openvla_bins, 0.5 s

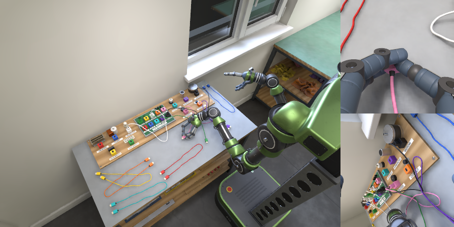R 404 -210 1373, -69 10 72, 64 54 54, 126, tips 0 -75 145, 12 74 146, -12 74 146. L 89 137 1353, -62 79 2, -68 -54 49, 0, tips 0 5 142, 12 3 141, -12 -18 148. Base. Camera 1995, -2 -61 -79

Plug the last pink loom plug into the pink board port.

128 128 128 128 128 128 255 128 128 128 128 128 128 128 128 128 138 113 112 174 130 173 0 128 136 133 128 122 132 128 122 133 128 128 128
